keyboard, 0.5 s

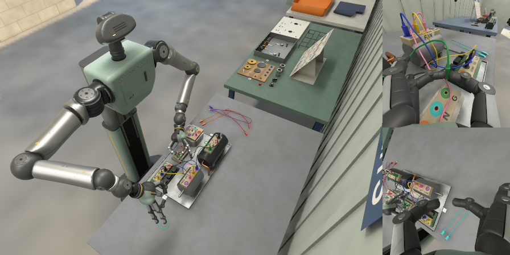R -147 998 475, 61 77 19, -11 32 -94, 22, tips 0 -21 129, 23 101 131, 0 19 130, -23 103 129. L -120 1163 813, -4 26 -97, -100 4 5, 3, tips 0 13 130, 23 -77 145, 0 -8 132, -23 -76 145. Base. Camera 1247, -3 75 66, 100 4 0

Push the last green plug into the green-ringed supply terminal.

R> x1 L> d1 f2 w4 q2 j1 x3 thumb 0 -3 -3 middle 0 5 -4
